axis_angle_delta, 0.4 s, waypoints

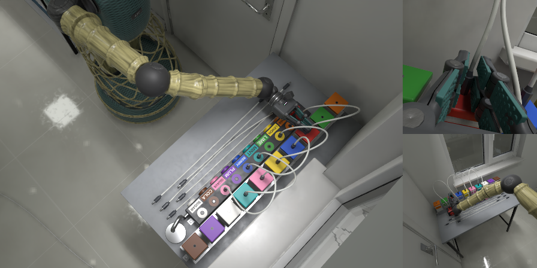R 1050 77 183, 100 -7 0, -7 -100 0, 14. Base. Camera 1115 -548 1630, -23 22 -95, 74 67 -2

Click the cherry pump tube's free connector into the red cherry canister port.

position: -0.1 0.1 0.2; rotation: 0.72 0.13 0.68 0.1; gripper: 2.9
base: 0.0 0.0 0.0
